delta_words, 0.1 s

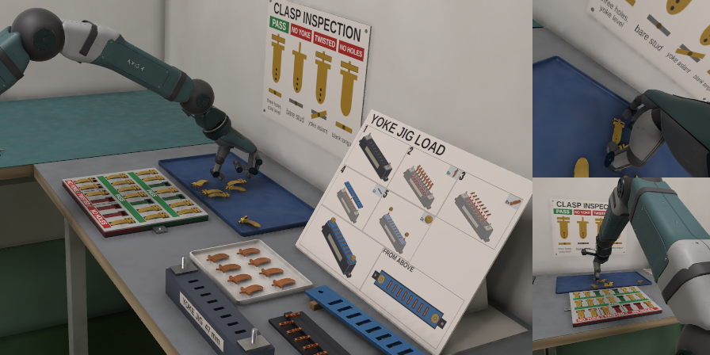R -36 655 1718, -6 99 8, 94 3 35, 32, tips 16 14 113, 15 80 113, 6 44 74. Base. Camera 672, 2 35 94, 100 -6 0

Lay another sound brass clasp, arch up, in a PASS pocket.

R right 1 down 4 near 1 tipaway 2 cw 1 tipright 1 close 2t500502497i501497497m500500499
